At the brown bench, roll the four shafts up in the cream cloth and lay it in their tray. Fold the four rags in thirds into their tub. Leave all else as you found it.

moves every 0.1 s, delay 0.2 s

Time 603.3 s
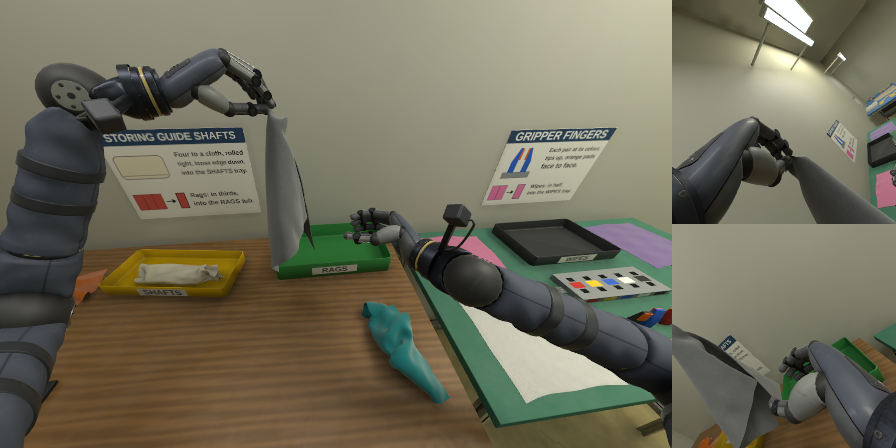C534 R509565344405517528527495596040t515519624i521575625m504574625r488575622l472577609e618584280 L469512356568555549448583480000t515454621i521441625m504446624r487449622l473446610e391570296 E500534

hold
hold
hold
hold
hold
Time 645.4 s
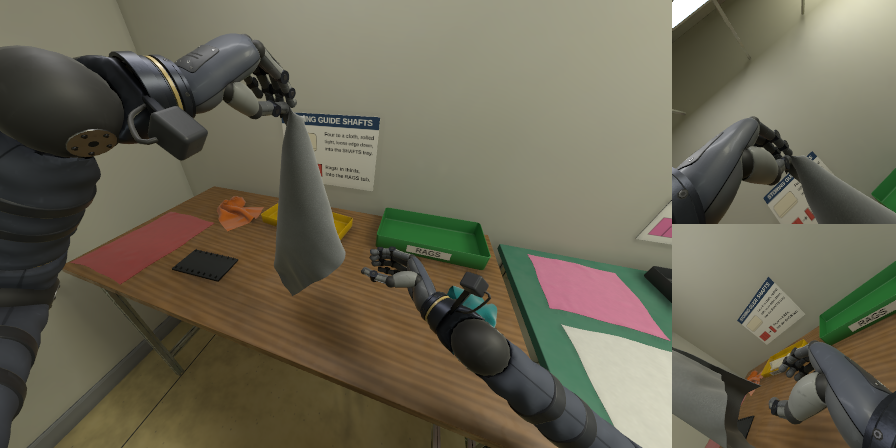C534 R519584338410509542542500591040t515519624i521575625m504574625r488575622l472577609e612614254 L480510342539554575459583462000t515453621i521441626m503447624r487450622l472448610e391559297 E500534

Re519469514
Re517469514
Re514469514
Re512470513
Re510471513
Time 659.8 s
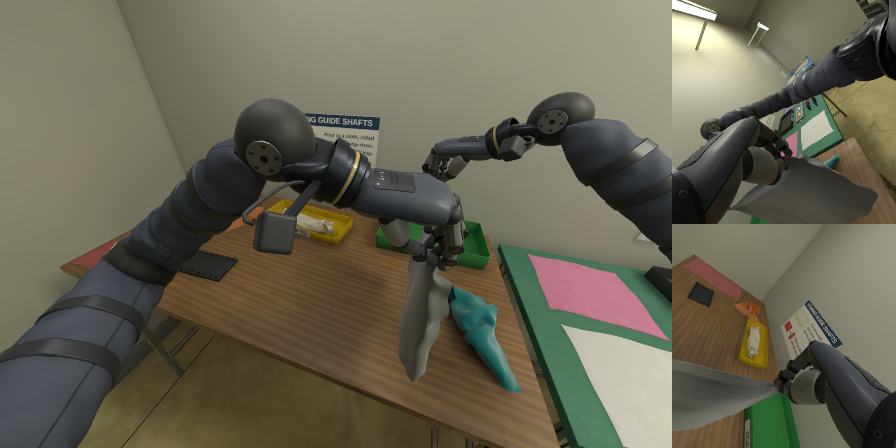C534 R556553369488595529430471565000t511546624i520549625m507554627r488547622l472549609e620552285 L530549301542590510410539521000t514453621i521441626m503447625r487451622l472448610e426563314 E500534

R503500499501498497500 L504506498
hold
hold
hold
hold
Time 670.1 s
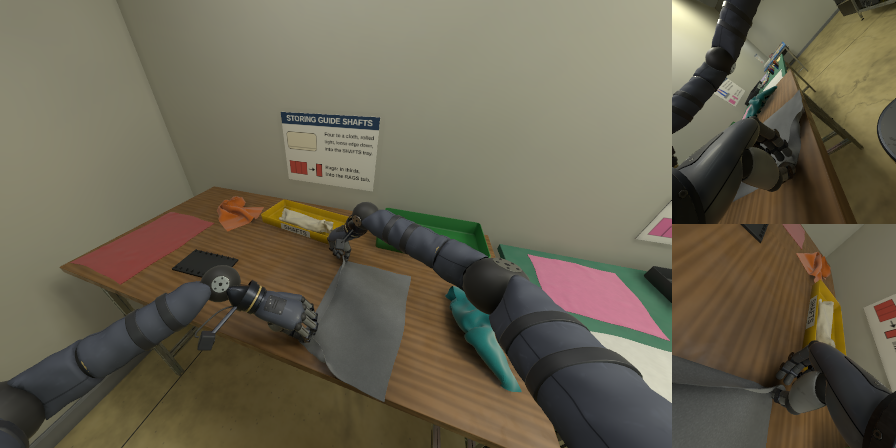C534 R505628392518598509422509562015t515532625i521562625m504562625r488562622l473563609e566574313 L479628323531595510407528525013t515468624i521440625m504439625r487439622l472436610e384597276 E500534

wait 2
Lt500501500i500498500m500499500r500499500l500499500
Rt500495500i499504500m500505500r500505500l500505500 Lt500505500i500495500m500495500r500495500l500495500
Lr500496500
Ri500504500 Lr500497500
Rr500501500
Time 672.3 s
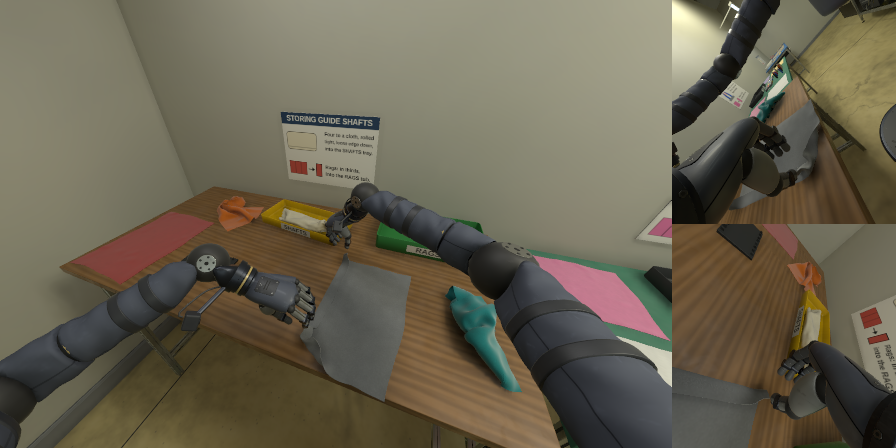C534 R504613392518598509422508562028t515526625i521569625m504568625r487569622l472571610e567567314 L477613324531595510407528525028t514475624i521432625m504432625r487431622l472429610e382592278 E500534

L499494500
hold
hold
hold
hold
E492512
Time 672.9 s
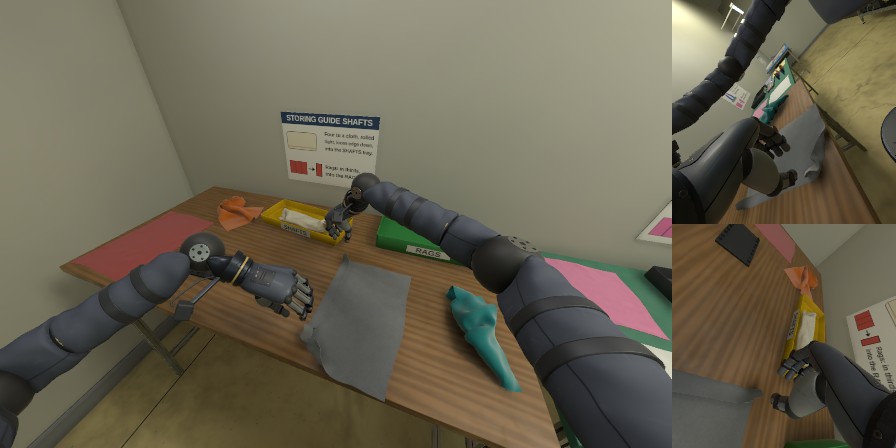C534 R503608392518598509422509562028t515526625i521569626m504568625r487569622l472571610e567564314 L477608324531595510407528525028t514475624i521432625m504432625r487431622l472429610e382589279 E500534

E477535
E460560
E453570
E462557
hold
hold
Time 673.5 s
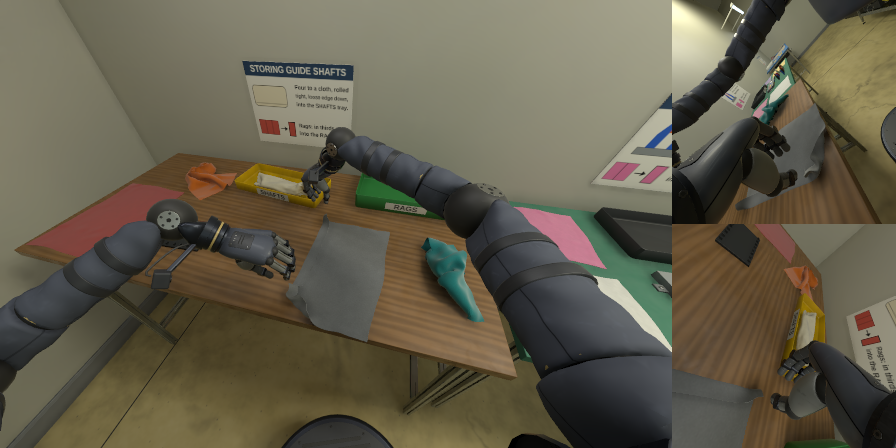C547 R478603393516598511413509548028t515526625i521569625m504568625r487569622l472571610e552559326 L462603321529595515404528510028t514475624i521432625m504432625r487431622l472429610e375584262 E491547

hold
hold
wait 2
R500500500500499500500
R502505500501496500500t500499500 L502505503500501500500
R505510500501492501500m500501500r500501500l500501500 L503511506i500499500m500499500r500499500
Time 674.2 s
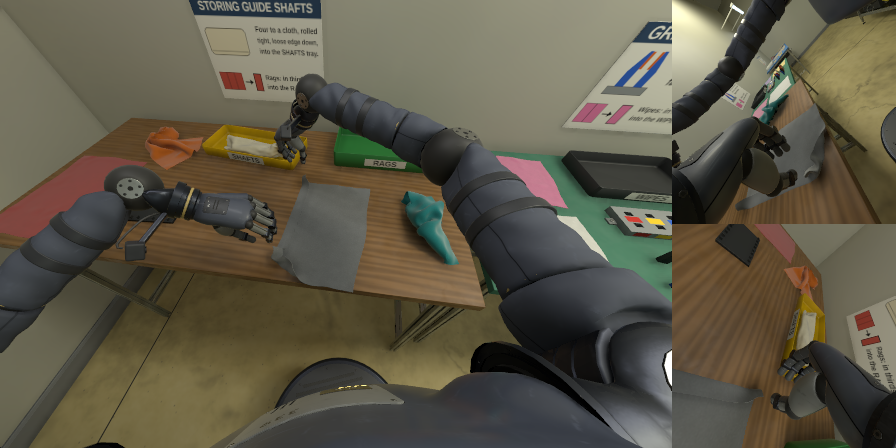C552 R469602392515598512410509543028t515526625i521569626m504568625r487569622l472571610e547557330 L457602320528595516404528505028t514475624i521432625m504432625r487431622l472429610e374583257 E488552

R508513500501490501500 L504515507500502500500
R508513501502489501500i500501500 L504514507500502500500t501501500l500499500
R506513500502489501500 L504514506
R504513500502491501500 L502514505500501500500
R502513500501494501500 L502514503
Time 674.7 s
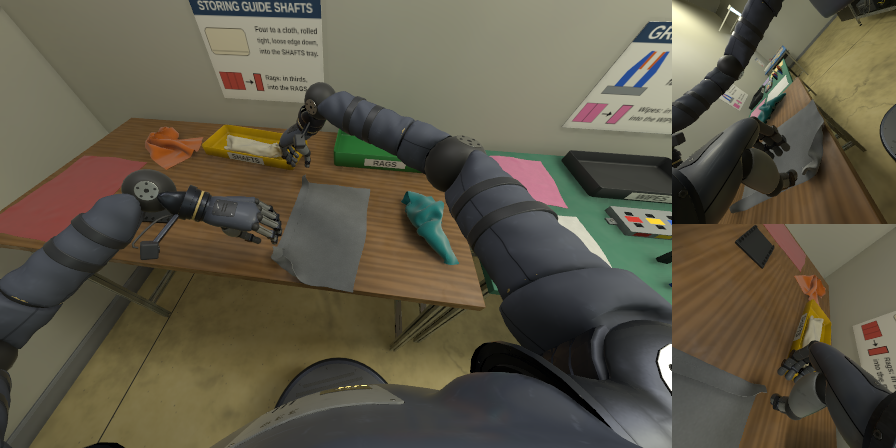C552 R471607393512598517404506529029t515525625i521569626m504569625r487570622l472572610e551562330 L458608323529595515404528507029t515475624i521431625m504431625r487430622l472429610e377586259 E488552

R501513499 L501514502
R501513500 L501513501
R501514500 L500513500
R501514500e500503499 L500514500
R501513500 L500513500
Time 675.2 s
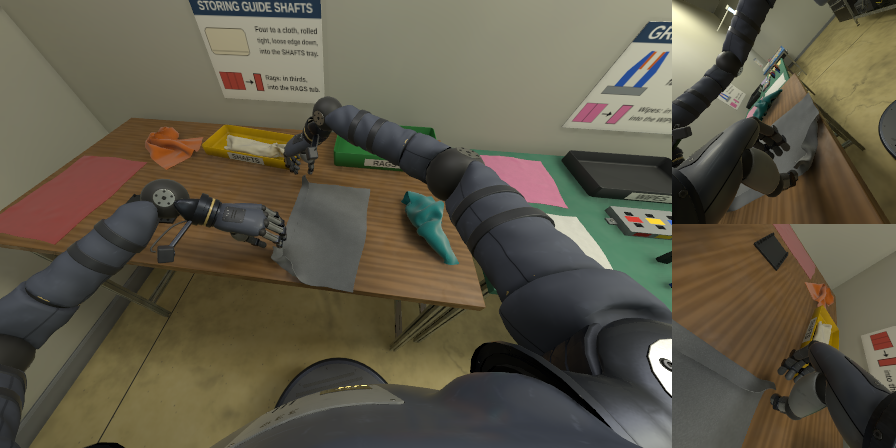C552 R473615393509598519403505522029t515525625i521569626m504569625r487570622l472572610e552567329 L459615325529595515404528508030t515476624i521431625m504431625r487430622l472428610e379589259 E488552

R501507500
R500503499 L501502499
hold
L500500500
Rt500506500i500495500m500496500r500495500l500496500 Lt500495500i500503500m500504500r500505500l500504500
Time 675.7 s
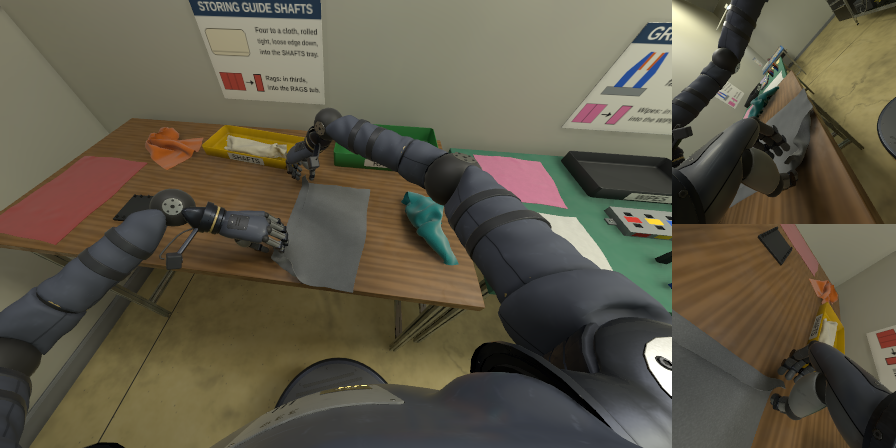C552 R473619393509598519403505522029t515525625i521569626m504569625r487570622l472572610e552568329 L459620325529595515404528508030t515476624i521431625m504431625r487430622l472428610e379591258 E488552

R499500500m500495500l500495500 Li500504500m500505500l500505500
Rt500506500i500494500m500495500r500495500l500495500 Lt500495500i500504500m500505500r500506500l500506500
Rt500501500i500498500m500498500r500496500l500496500 Lt500496500i500504500m500504500
Rt501505498i500497499 Lt500499500i500501500m500501500
Rt500501500i500498500m500498500 Lt500494498i500503499m500502499r500501500
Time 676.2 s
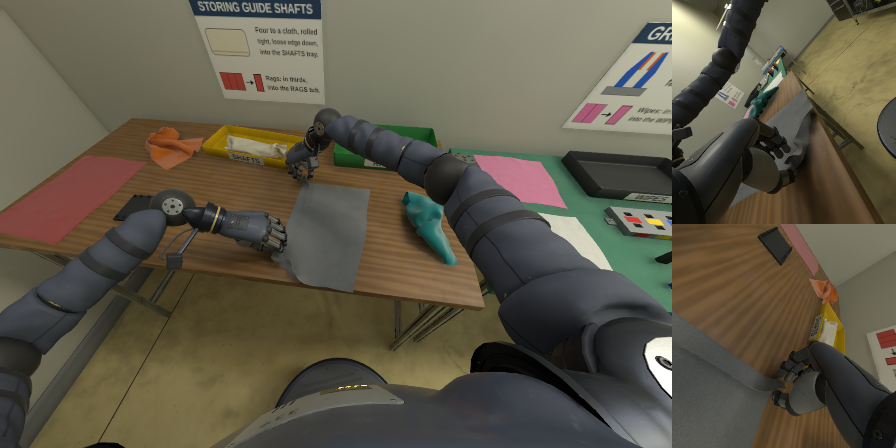C552 R473619393509598519403505522018t515531625i521563626m504564625r487564622l472566610e552568329 L459620325529595515404528508019t516470624i521435625m504436625r487437622l472434610e379591258 E488552

Rt500504500i500496500m500496500r500496500l500495500 Lt499495500i500504500m500505500r500505500l500505500
Ri500496500m500495500r500495500l500494500 Lt499497500r500506500l500506500
Rt500504500i500495500m500495500r500494500l500494500 L500500499t500498501i500503501m500504501r500506500l500507500
Rt500505500i500495500m500495500r500494500l500494500 Lt500497500i500504500m500505500r500506500l501507499
Ri500495500m500495500r500494500l500494500 Lt500496500i500505500m500506500r500506500l501506499
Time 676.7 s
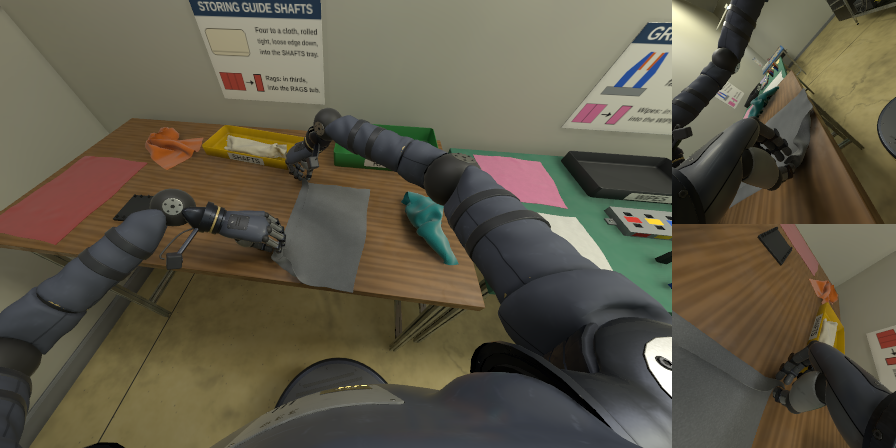C552 R472619393509598519403505522009t515535624i521559625m504560625r487559622l472560610e552568329 L459620325529595515404528508010t515465624i521440625m504441625r487442622l472440610e379591258 E488552

Rt500505500i500494500m500495500r500494500l501494500 Lt500496500i500506500m500506500r500506500l500506500
Rt500505500i500495500m500495500r500494500l501494499 Lt500496500i500505500m500506500r500506500l500504500
Rt500506500i500494499m500495500r500495500 Lt500496500i500506500m500506500r500505500l500505500
Rt500507499i500493498m500495500 Lt500494500i500506499m500506499
Ri499495498m500497500l500499500 Lt500493499i500507498l500502500
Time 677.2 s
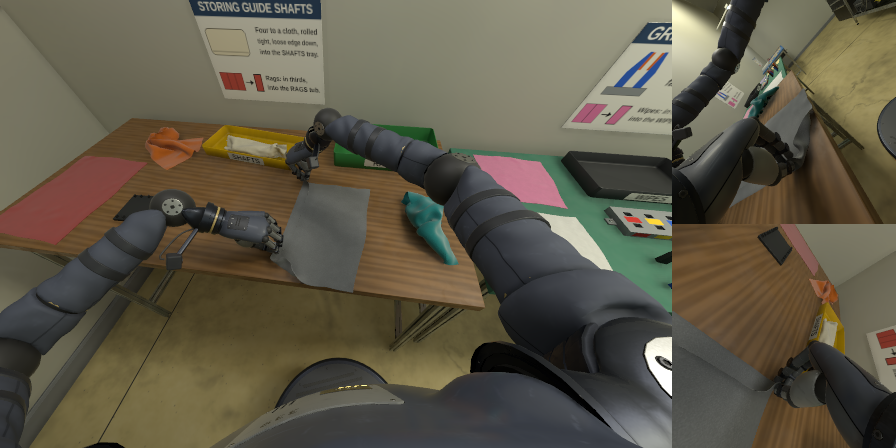C552 R473619393509598519403505522000t515540625i522553626m504551625r487549622l473550609e552568329 L459620324529595515404528508000t515462625i521446626m504449627r487452622l472449609e379591258 E488552

Rt501507497i499494498m500499499 Lt500493498i500505498
Rt502512496i498492497m500498498 Lt501488496i500506498m501504498
R500499500t502514495i499490497m500497498 L500499499t501484494i499508497m501503498
R499497500500500499500 L499497497500500499500t501483494m500503498
R498496500 L497495495500500497500
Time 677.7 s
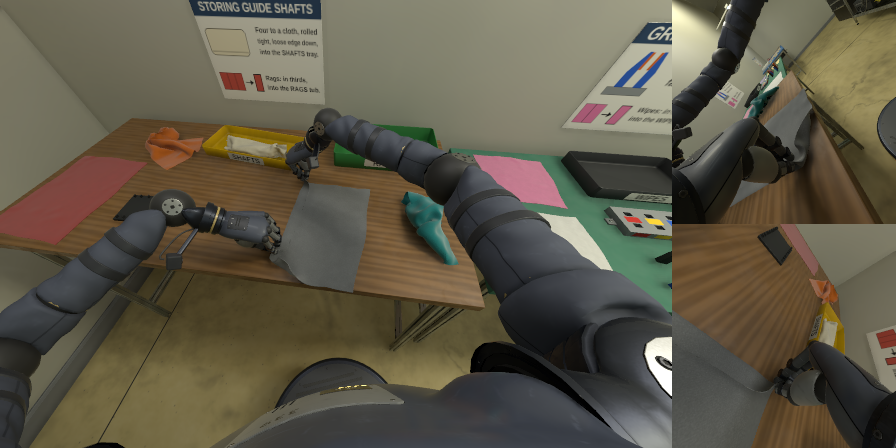C552 R473619393509598519403505522000t514542625i521552626m504549625r487547622l472549609e552568329 L459620324529595515404528508000t515461625i521450625m504454625r487453622l472451609e379591258 E488552

R497496500500500498500 L496495494500500497500
R498496500 L496495494500500497500
R498495500500500498500 L497495494499500497500
R499496500 L498495495499500497500
R500497500
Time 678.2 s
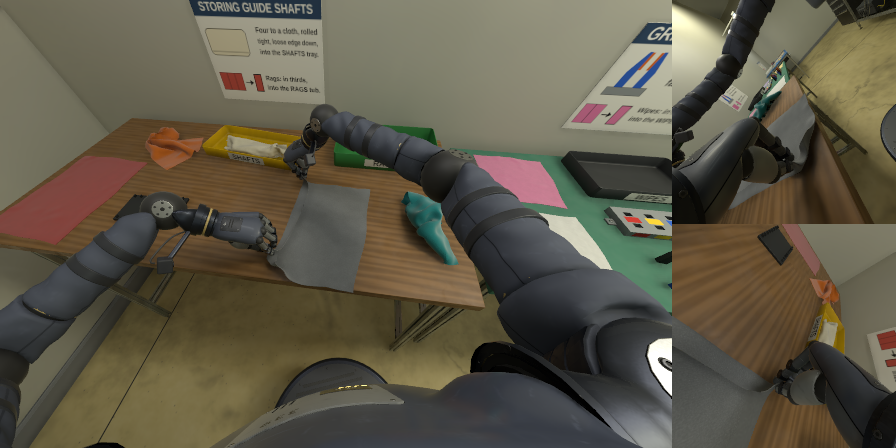C552 R472617393512597519403508522000t514543625i522551626m504549625r487547622l472549609e549566329 L458617321534593515406533508000t514460625i521450625m504455624r487453622l472451609e377590254 E488552

R500499500 L500499499
hold
hold
hold
R499497500499500499500 L499497496499501499500
R498495500 L498495492498501498500
